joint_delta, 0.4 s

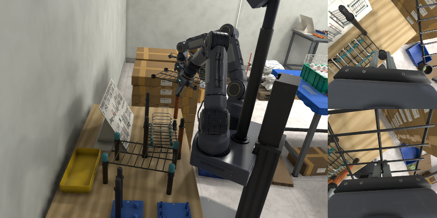R joints 22 31 7 81 -25 64 -7, 504 -391 255, 0 0 -100, 2 -100 0, 6. L joints -69 52 -20 90 -18 39 52, 412 -188 265, 40 -10 -91, -25 -97 0, 20. Torso joints 531. Base. Camera -199 1197 910, 40 -80 -45, -87 -48 8

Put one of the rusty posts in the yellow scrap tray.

R499499500499500502500494 L509494499480507532497480
